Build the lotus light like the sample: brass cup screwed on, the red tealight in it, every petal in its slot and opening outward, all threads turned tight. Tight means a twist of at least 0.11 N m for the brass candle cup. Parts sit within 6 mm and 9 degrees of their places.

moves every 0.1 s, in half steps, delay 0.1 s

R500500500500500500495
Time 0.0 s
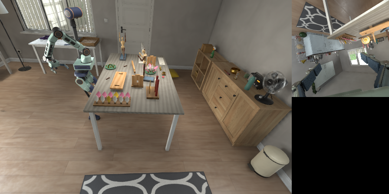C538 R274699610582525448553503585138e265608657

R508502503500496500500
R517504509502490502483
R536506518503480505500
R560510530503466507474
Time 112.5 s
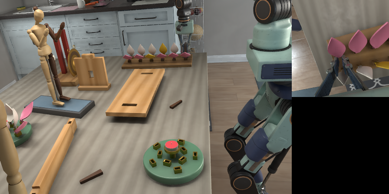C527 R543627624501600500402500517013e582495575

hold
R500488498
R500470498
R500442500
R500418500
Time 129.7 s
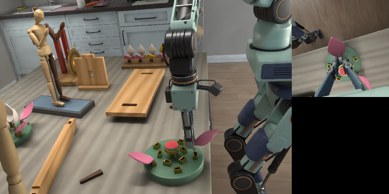C527 R518616409504600499479500402013e542503481

hold
hold
R500508502500498500500
R502518502500496500500
R502528502500496500500
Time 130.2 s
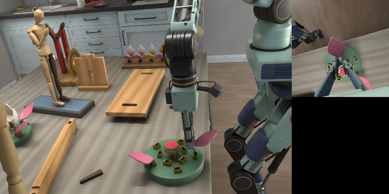C527 R518618410504600499480500402013e542503481

R502530500500496500500
R500524500
R498516502
R500510500
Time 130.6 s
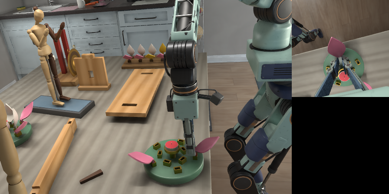C527 R519624410505600499482500402013e541506480

R500506500
R500504500
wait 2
R500504500500500500514
hold
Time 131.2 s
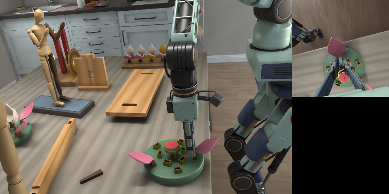C527 R519624410505600499482500402013e540507480

hold
hold
R500496500
R500482500
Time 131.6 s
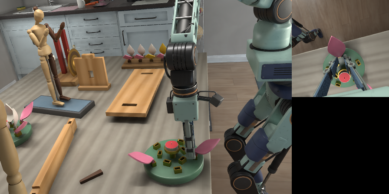C527 R519624410505600499482500402026e540507480

R500454500
R500426500
R498408508500502500500e520458529
R499402518500504500500e522452537
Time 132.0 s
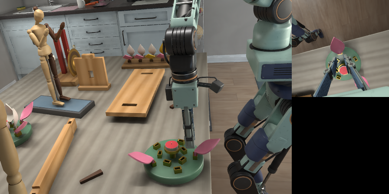C527 R519612410504600499482500402027e543502482

R499418548500510500500e527444550
R499452588500518500500e530442568
R497482614502524500500
R496496625502526500500
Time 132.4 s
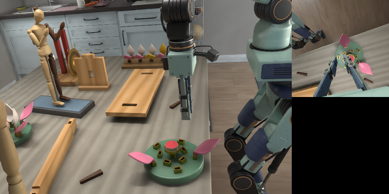C527 R518598424503600498472499404027e549490494

R496500627500526498500
R496500625500524498500
R496500627502526500500
R498500622504526500500
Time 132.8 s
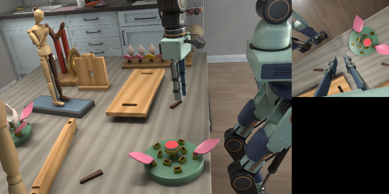C527 R517598452503600497454499411027e558480510

R496500625502524500500
R496500625502524500500
R496500625502526500500
R496500627502526500500
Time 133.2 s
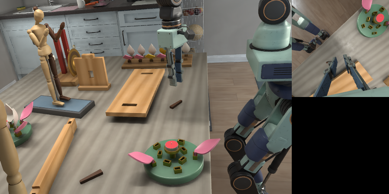C527 R516598479502600497438499422027e568473521

R496500627502526500500
R496500625502526500500
R496500625502526500500
R496500625502524500500
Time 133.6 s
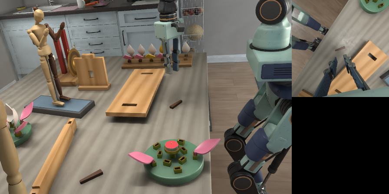C527 R515598507501600497423499436027e577470529

R496500627502524500500
R498500622502526500500
R498500626504526500500
R496500627504526500500
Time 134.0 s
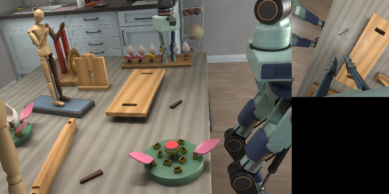C527 R514598534501600497412500452027e581471536

R496502627502526500500
R496502625502526500500
R498500624502524500500
R496500625502524500500
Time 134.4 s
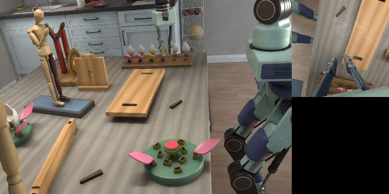C527 R513598563501600498404500470027e581474546

R496500625502526500500
R496500625504526500500
R496500623504524502500
R496500625502526502500
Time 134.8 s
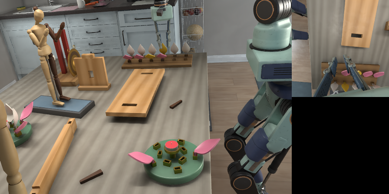C527 R512598590501600499401501489027e579481557

R498500626502526500500
R496502623502524500500
R495510615504524500500
R496524600504520500500
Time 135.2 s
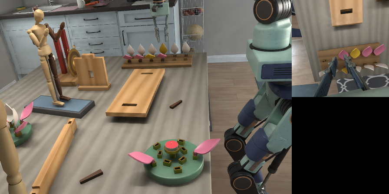C527 R511598618501600499400501509027e576491568

R496532568502514502500
R498528532
R498520506502502500500
R498512498
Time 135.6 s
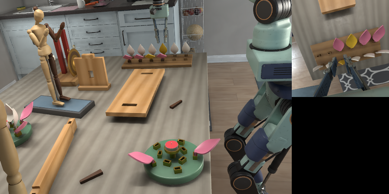C527 R511604630500600499402500518027e572502576

R498508500
hold
hold
R500500500
hold
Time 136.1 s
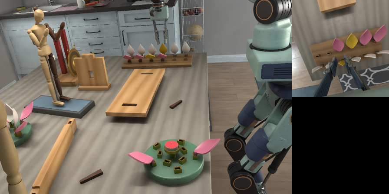C527 R511606630501600500402501518027e571503576

hold
R500512500
R500526498
R498546498
R498562498502500502500
